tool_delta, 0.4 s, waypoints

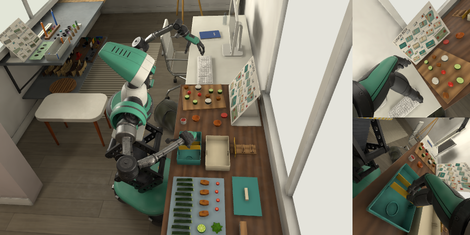R -13 1272 1095, 12 99 4, 1 -5 100, 0, tips 15 40 125, 24 54 125, 7 52 126, -10 43 56, -22 42 51. L 51 1043 1728, 0 100 1, -96 0 27, 96, tips 15 12 123, 21 -106 124, 4 -106 125, -13 -107 122, -28 -104 102. Base. Camera 2214, -5 69 72, 100 7 0

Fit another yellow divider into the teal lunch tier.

R504500502498504497500t501518493i499493498m498489494r500499500l500500501 L500500500 B500500500
